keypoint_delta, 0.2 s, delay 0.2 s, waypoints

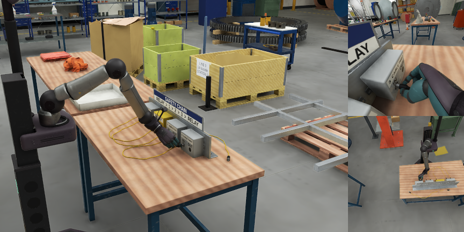R 24 870 1788, 59 76 28, 44 0 -90, 3, tips 15 33 124, 16 58 126, 6 45 63, -10 43 56, -22 41 51. Base. Camera 915, 0 37 93, 100 0 0

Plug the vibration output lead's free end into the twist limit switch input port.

R500501499501499496497499505t502527489i506472487m500500501r500500500l500500500 B500500500
